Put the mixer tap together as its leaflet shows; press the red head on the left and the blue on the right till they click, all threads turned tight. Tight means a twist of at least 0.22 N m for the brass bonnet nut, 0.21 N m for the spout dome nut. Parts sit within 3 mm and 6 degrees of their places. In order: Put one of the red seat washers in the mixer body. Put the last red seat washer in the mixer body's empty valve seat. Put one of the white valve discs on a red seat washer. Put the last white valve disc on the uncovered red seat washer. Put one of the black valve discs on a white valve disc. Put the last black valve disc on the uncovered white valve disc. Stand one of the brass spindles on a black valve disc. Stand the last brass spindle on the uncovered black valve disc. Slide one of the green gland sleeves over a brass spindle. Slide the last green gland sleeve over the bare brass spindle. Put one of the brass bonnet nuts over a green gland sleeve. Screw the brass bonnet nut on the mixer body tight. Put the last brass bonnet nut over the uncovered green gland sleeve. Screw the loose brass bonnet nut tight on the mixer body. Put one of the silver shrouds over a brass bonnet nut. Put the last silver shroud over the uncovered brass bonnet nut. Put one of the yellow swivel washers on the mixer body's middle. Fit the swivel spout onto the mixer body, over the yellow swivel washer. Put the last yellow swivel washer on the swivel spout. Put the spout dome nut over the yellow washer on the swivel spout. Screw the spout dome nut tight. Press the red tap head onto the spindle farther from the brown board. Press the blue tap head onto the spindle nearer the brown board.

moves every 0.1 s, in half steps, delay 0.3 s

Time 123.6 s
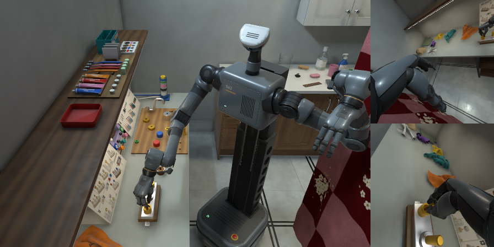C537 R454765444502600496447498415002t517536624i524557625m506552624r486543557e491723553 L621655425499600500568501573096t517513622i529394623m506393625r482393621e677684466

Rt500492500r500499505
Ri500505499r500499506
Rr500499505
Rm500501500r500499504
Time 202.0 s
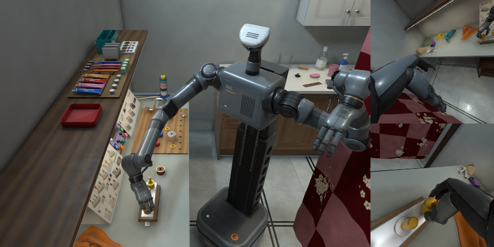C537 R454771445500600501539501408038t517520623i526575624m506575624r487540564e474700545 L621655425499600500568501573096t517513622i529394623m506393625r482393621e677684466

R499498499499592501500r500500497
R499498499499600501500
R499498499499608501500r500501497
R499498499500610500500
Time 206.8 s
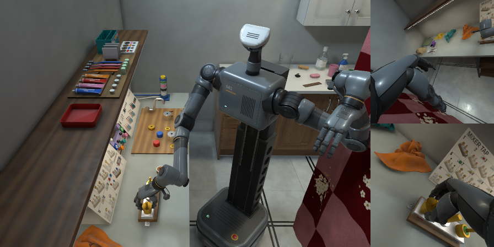C537 R454771444500600500400500499037t516521624i526574625m506576625r487542557e497716534 L621655425499600500568500573096t517513622i529394623m506393625r482393621e677684466

Rt501508499i500497500m500496499
R499498501500504500500t501500500i500501500m500501500
Rt500499500
R499500501500498500500t500499500i500502500m500502500e491498503
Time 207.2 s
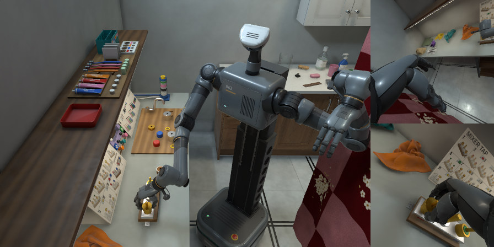C537 R454771444500600500400500499038t516520624i526575625m506576625r486543556e497716533 L621655425499600500568501573096t517513622i529394623m506393625r482393621e677684466

R500500500500468500500t500499500i500503500m500502500e475508535
R500500503500426500500t500498500i500504500m500504500
R500500506501400499500t500497500i500502500m500502500
R500500506499392499500e444496583
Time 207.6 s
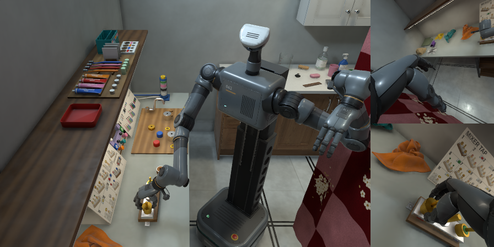C537 R454770444500600500400500497042t516518624i526576625m506577625r486543556e497716533 L621655425499600500568501573096t517513622i529394623m506393625r482393621e677684466

R500500503499390499500t500498500r500498503
R501500501500390500500r500497506
R503500500499396499500r500497507
R500500500499404499500m500499500r500499506
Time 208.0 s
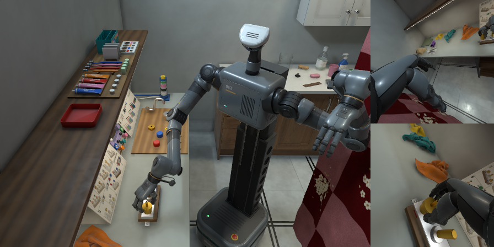C537 R454771445500600501434501425048t516515624i526579625m506580625r486543557e483716552 L620654426499600500568501573096t517513622i529394623m506393625r482393621e677684466

R499500501499410499500t500504500i500497500m500496500r500500505
R499498501499414499500t500505500i500495500m500495500
R497498500499416499500t500505500m500498500
R501496499499432499500t500505500i500501500m500500499
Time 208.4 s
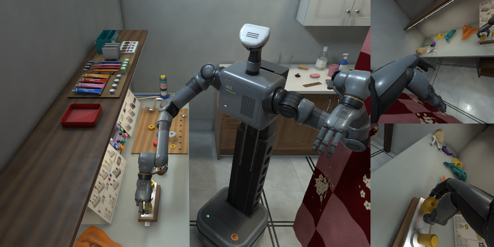C537 R454771445499600501492501400048t516514624i526579625m506579625r487540564e476708555 L621655425499600500568501573096t517513622i529394623m506393625r482393621e677684466

R504496499499462499500t500504500i500501500
R503498500499484499500t501504499i500497500m500496499r500500499
R501498501500492500500t501511498i499493499m500493499r500500497
R500498500501514499500t502518496i499490499m500490498
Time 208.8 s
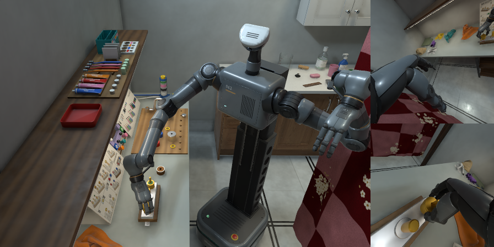C537 R453771445500600500545500411042t516519624i526578625m506577624r487540567e474700543 L621655425499600500568501573096t517513622i529394623m506393625r482393621e677684466

R500500500503550500500m500490498r500500497
R500500500501574501500t501518496i499491499m500489498r500500497e492530564
R501500501499580501500m500490498r500500497
R501498501499582499500r500500497
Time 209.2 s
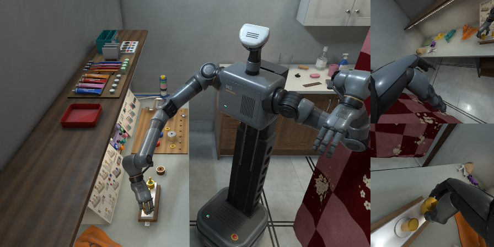C537 R453771445500600501533501406038t517521624i526575625m506575624r487540564e473701547 L621655425499600500568500573096t517513622i529394623m506393625r482393621e677684466

R501500499499586499500t502518496r500500497
R500500497500596500500
R499498499500606500500r500501498
R499498499500612500500
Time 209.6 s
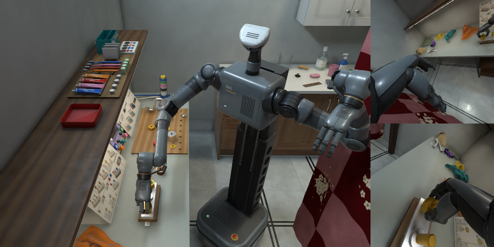C537 R454771445501600501473501404037t516521624i526575625m506575625r487540560e476709555 L620655425499600500568500573096t517513622i529394623m506393625r482393621e677684466

R499500499501614501500
R499500499501612501500r500501499
R499498499501602501500e552482407
R500498500501562501500
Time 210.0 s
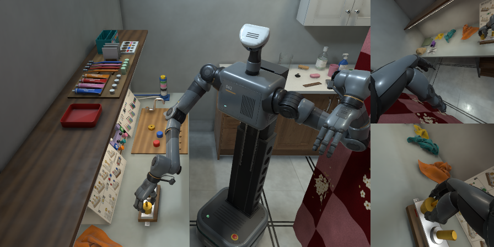C537 R454771444501600500412501453037t516521624i526575625m506575625r487541558e488718546 L621655425499600500568501573096t517513622i529394623m506393625r482393621e677684466

hold
hold
R499498501501500499500
hold
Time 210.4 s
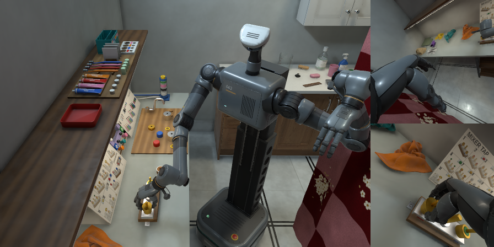C537 R454771444500600499400500498037t516521624i526574625m506575625r487542557e495716535 L621655425499600500568501573096t517513622i529394623m506393625r482393621e677684466

hold
R499498501500504500500t502513498i500495499m500493498r500501499
R499498501500506500500t500504500i500498500m500498500r500501500
R500500500500502500500t500499500i500501500m500501500r500499500
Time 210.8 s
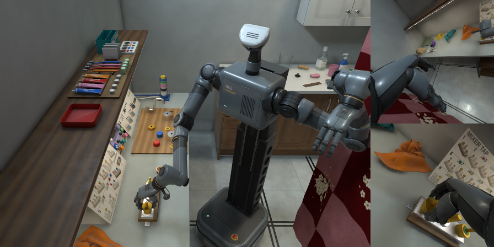C537 R454771444500600500400500499037t516520624i526574625m506575625r487542557e496715534 L621655425499600500568501573096t517513622i529394623m506393625r482393621e677684466

R500500500500488500500t500499500i500502500m500502500r500499501
R500500503500452500500t500499500i500502500m500502500
R500500503500414500500t500498500i500503500m500502500
R499500504500396500500t500495500i500504500m500504500r500500502e444506588
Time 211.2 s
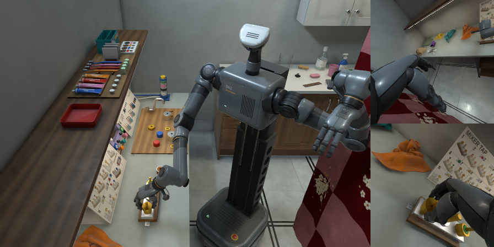C537 R454771444500600500400500500040t516518624i526575625m506576625r487542557e496715533 L621655425499600500568501573096t517513622i529394623m506393625r482393621e677684466

R499500504500390500500i500502500m500502500r500499505
R501500504499390499500t501498500r500499505
R501500501499392499500r500499505
R501500501499400499500r500499504
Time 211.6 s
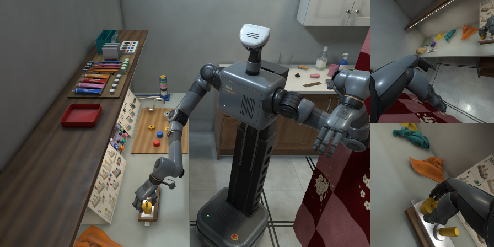C537 R454771444499600501419500441048t516515624i526579625m506579625r487542559e488717546 L621655425499600500568501573096t517513622i529394623m506393625r482393621e677684466

R500500500500408500500r500500503
R499500501501414499500t500505500i499495500m500494500r500500502
R496498501500416497500
R499498499499418499500t500505500i499494500m500499500r500500501
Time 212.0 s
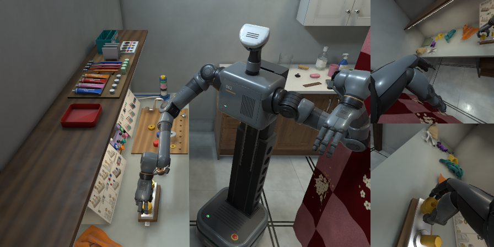C537 R454771445499600501483501402049t517514624i526579625m506579625r487540565e477710555 L621655425499600500568501573096t517513622i529394623m506393625r482393621e677684466

R503498500499444499500t500505499i500500499m500501499
R504498501499474499500t500505499
R501498501499490499500t500506499i500496499m500495499r500500499
Rt501512497i499491499m500491498r500500497
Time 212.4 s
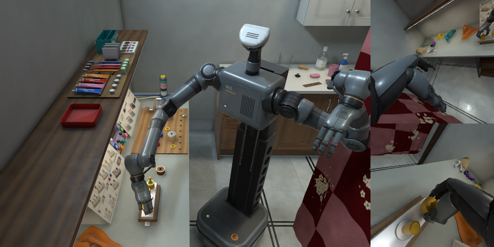C537 R453771444499600500543500410041t517518624i526576625m506577625r487540567e474700544 L621655425499600500568501573096t517513622i529394623m506393625r482393621e677684466

R499498499503526500500t501518496i499489499m500488498
R500500500503562500500r500500497
R500498503500580500500t501518496m500491498r500500497e493530565
R500498503499584499500r500500497
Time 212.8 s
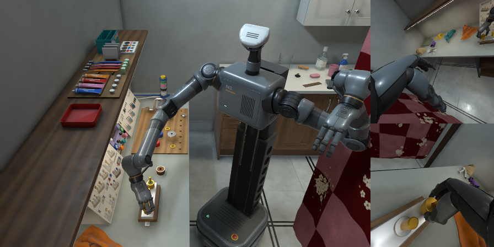C537 R453771445500600500545500411038t517520623i526575624m506575624r487540565e474699543 L621655426499600500568501573096t517513622i529394623m506393625r482393621e677684466

R500500500500584500500r500500497
R500498500500590500500
R500498500500600500500r500501497
R499498499500604500500
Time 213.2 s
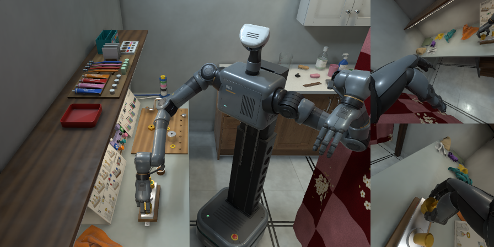C537 R454771445501600501482501402037t516521623i526574625m506575625r487540561e475707555 L621655425499600500568501573096t517513622i529394623m506393625r482393621e677684466

R499498499501606501500
R499498499501606501500t502518496r500501498
R499498499501600501500
R500498500501564501500
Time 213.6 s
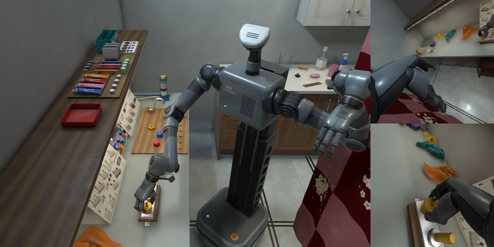C537 R454771444501600500426501433037t516520623i526574625m506575625r487541558e482715552 L621655425499600500568500573096t517513622i529394623m506393625r482393621e677684466

R500498503501524501500
R500498503
hold
Rt502515497i499493499m500493498r500501500
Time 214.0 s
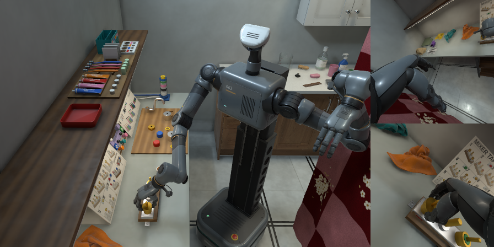C537 R454771444500600500401500485037t516520623i526574625m506574625r487542556e494717538 L621655425499600500568500573096t517513622i529394623m506393625r482393621e677684466

R499498501500504500500t500506499i500497499m500497499r500501500
Rt500499500i500501500m500501500r500499500
Rt500499500r500499500e493496498
R500498503501492499500t500499500i500502500m500502500
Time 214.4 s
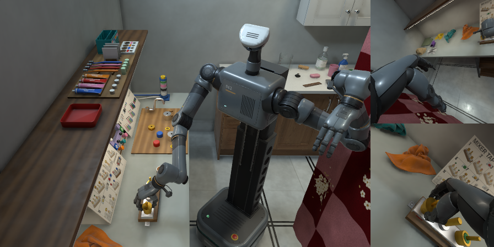C537 R454771444500600500401500485038t517520623i526574625m506574625r486543556e494717538 L621655425499600500568501573096t517513622i529394623m506393625r482393621e677684466

R500500503501458499500t500498500i500502500m500502500
R501500501500422500500t500497500i500504500m500504500
R500500503499404499500t500497500i500503500e448496576
R500500503499398499500r500500501
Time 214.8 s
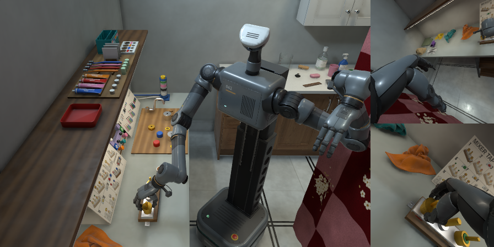C537 R454771444500600501403500474043t517517624i526577625m506577625r487542556e491717540 L621655425499600500568501573096t517513622i529394623m506393625r482393621e677684466

R500500503499398499500r500499505
R501500501499400499500r500499505
R501498499499404499500m500499500r500499505
R500500500500410500500r500499506
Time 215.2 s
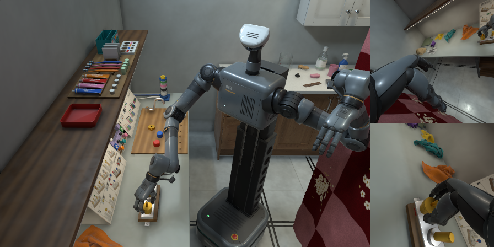C537 R454771445500600501438501422048t517515624i527579625m506580625r487542557e483715551 L620655426499600500568501573096t517513622i529394623m506393625r482393621e677684466

R499500501500416500500t500506500i499494500m500494500
R497500500499418499500t500512500i499489500m500489500
R500498500499424499500t500512500i499491500m500488500
R503498500499448499500t500501500i500498500m500498499
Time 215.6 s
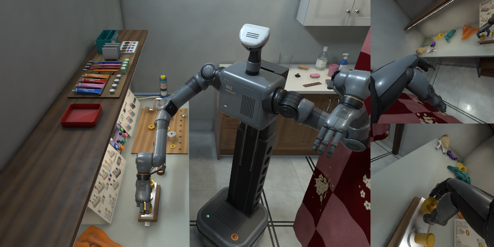C537 R453771445499600501509501400046t517515624i526578625m506578625r487540565e473703552 L621655425499600500568501573096t517513622i529394623m506393625r482393621e677684466

R504498501500476497500t502515496i500493498m500494496r500500499
R503498503500490497500t503529491i499487496m500488494r500500497
R501498501500500500500t504535488i499483496m500484494
R501498501501530501500m500483494r500500497
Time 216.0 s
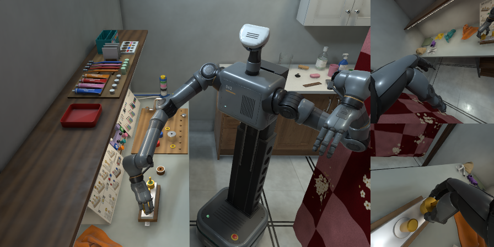C537 R453771444500600500546500411039t516519624i526575625m506574625r487540566e474699543 L621655425499600500568501573096t517513622i529394623m506393625r482393621e677684466

R501498501500564500500t505534488i498480495m500481493r500500497
R503498500499578499500e495532561
R503498500499580499500r500500497e514544545
R503498500500582500500
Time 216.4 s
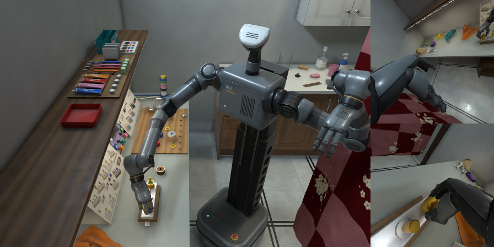C537 R453771445500600501526501403036t516522623i526575625m506574624r487540562e472701549 L621655425499600500568500573096t517513622i529394623m506393625r482393621e677684466

R501496499499578501500r500501497
R501496499499552501500
R501496499499522501500
Rt506534488m500481494r500501499
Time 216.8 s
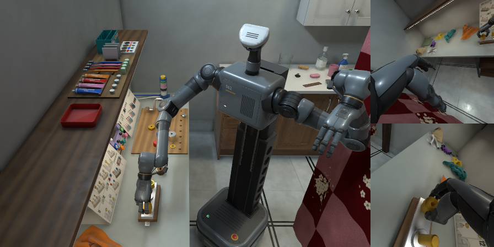C537 R454771445501600501468501405036t516522623i526575625m506574624r487540559e477710555 L620655425499600500568500573096t517513622i529394623m506393625r482393621e677684466

hold
hold
Rr500501499
hold
